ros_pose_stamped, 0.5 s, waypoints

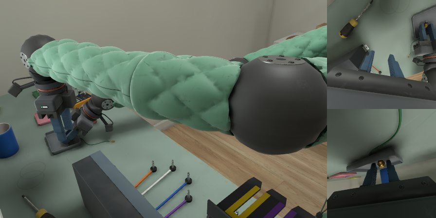R 1151 145 24, 68 31 -66, -41 91 0, 26. L 1022 300 180, 0 0 -100, 17 -99 0, 38. Camera 618 794 582, 22 -83 -52, -97 -23 -5
right_pose: {position: {x: 1.1509, y: 0.1451, z: 0.0236}, orientation: {x: -0.192, y: 0.891, z: 0.086, w: 0.402}}
right_gripper: {position: 0.0262}
left_pose: {position: {x: 1.0217, y: 0.3003, z: 0.1803}, orientation: {x: 0.997, y: 0.083, z: 0.001, w: 0.000}}
left_gripper: {position: 0.0375}

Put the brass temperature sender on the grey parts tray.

right_pose: {position: {x: 1.1474, y: 0.1432, z: 0.0319}, orientation: {x: -0.192, y: 0.891, z: 0.086, w: 0.402}}
right_gripper: {position: 0.0381}
left_pose: {position: {x: 1.0216, y: 0.3004, z: 0.1805}, orientation: {x: 0.997, y: 0.083, z: 0.001, w: -0.001}}
